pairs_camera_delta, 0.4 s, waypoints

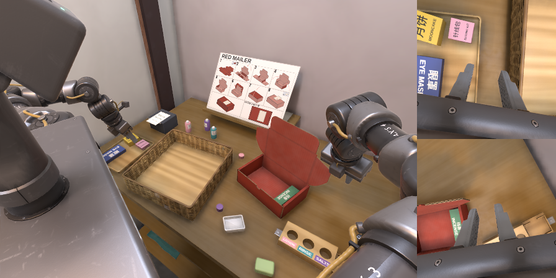R 398 109 670, 39 54 75, 60 47 -65, 26. L -346 -4 1015, 27 57 78, 76 37 -54, 40. Base. Camera 751, -5 -78 -62

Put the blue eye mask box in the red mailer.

R: position x=+0 y=+0 z=+0 | L: position x=-135 y=+17 z=+48 rotation rx=+0.0 ry=-2.4 rz=-1.9 | base forward=+0 left=+0 turn_left=+0.0
